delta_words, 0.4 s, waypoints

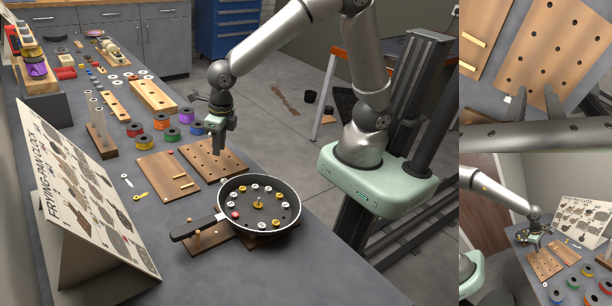R 0 525 774, 0 100 0, 37 0 93, 26. Camera 600, 3 57 82, 100 -6 0

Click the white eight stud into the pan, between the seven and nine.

R left 28 down 23 away 151 cw 19
